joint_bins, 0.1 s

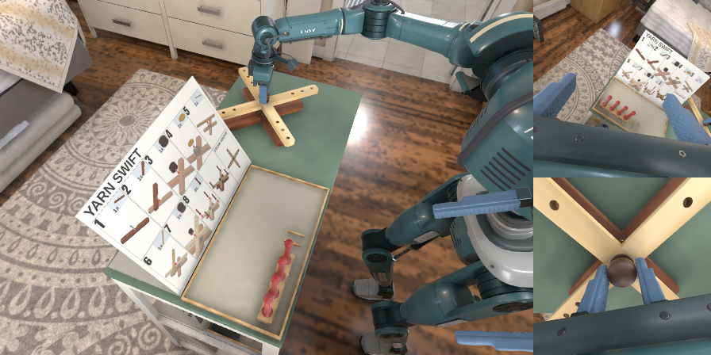R joints 75 49 -77 64 -99 88 -160, 555 -395 90, -1 0 -100, 11 99 0, 34. L joints 40 90 21 141 -86 87 62, 335 298 463, 86 -9 -50, 1 -98 20, 110. Torso joints 445. Base. Camera 523 434 777, 1 -60 -80, -100 -5 2

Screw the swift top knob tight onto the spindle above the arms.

127 128 129 128 128 128 148 0 128 128 128 128 128 128 128 255 128 128 128 128
